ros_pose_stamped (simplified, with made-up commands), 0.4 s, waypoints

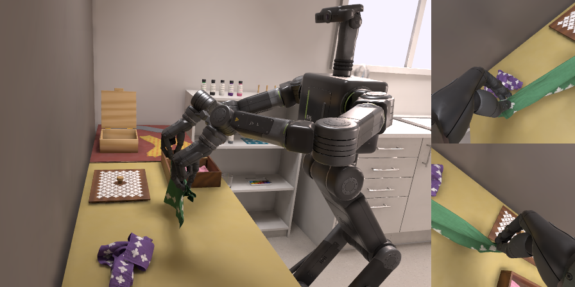R 572 -85 183, 0 1 -100, 100 1 0, 0, tips 13 39 125, 23 49 125, 6 52 126, -10 43 56, -22 42 51. L 571 170 184, 0 0 -100, -100 -1 0, 0, tips 15 -36 125, 25 -51 126, 7 -52 126, -10 -43 56, -22 -42 51. Base. Camera 747 1092 587, -26 -92 -28, -97 25 7
right_pose: {position: {x: 0.5716, y: -0.0846, z: 0.1832}, orientation: {x: -0.705, y: -0.709, z: -0.004, w: 0.001}}
right_gripper: {position: 0.0000}
right_thumb: {thumb_x: 0.0130, thumb_y: 0.0395, thumb_z: 0.1252}
right_index: {index_x: 0.0228, index_y: 0.0489, index_z: 0.1253}
right_middle: {middle_x: 0.0065, middle_y: 0.0516, middle_z: 0.1263}
right_ring: {ring_x: -0.0100, ring_y: 0.0426, ring_z: 0.0556}
right_little: {little_x: -0.0219, little_y: 0.0418, little_z: 0.0511}
left_pose: {position: {x: 0.5708, y: 0.1695, z: 0.1836}, orientation: {x: 0.709, y: -0.705, z: -0.002, w: 0.001}}
left_gripper: {position: 0.0000}
left_thumb: {thumb_x: 0.0153, thumb_y: -0.0364, thumb_z: 0.1249}
left_index: {index_x: 0.0249, index_y: -0.0507, index_z: 0.1258}
left_middle: {middle_x: 0.0075, middle_y: -0.0516, middle_z: 0.1259}
left_ring: {ring_x: -0.0098, ring_y: -0.0428, ring_z: 0.0555}
left_little: {little_x: -0.0219, little_y: -0.0418, little_z: 0.0507}
base: {forward: 0.0000, left: 0.0000, turn_left: 0.000}

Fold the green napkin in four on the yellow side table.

right_pose: {position: {x: 0.5706, y: -0.0803, z: 0.1832}, orientation: {x: -0.705, y: -0.709, z: -0.002, w: -0.001}}
right_thumb: {thumb_x: 0.0169, thumb_y: 0.0613, thumb_z: 0.1169}
right_index: {index_x: 0.0205, index_y: 0.0399, index_z: 0.1217}
right_middle: {middle_x: 0.0054, middle_y: 0.0414, middle_z: 0.1212}
right_ring: {ring_x: -0.0106, ring_y: 0.0421, ring_z: 0.0557}
right_little: {little_x: -0.0215, little_y: 0.0418, little_z: 0.0512}
left_pose: {position: {x: 0.5704, y: 0.1758, z: 0.1836}, orientation: {x: 0.709, y: -0.705, z: 0.000, w: 0.002}}
left_gripper: {position: 0.0007}
left_thumb: {thumb_x: 0.0168, thumb_y: -0.0576, thumb_z: 0.1172}
left_index: {index_x: 0.0215, index_y: -0.0407, index_z: 0.1218}
left_middle: {middle_x: 0.0057, middle_y: -0.0421, middle_z: 0.1210}
left_ring: {ring_x: -0.0100, ring_y: -0.0419, ring_z: 0.0563}
left_little: {little_x: -0.0212, little_y: -0.0410, little_z: 0.0514}
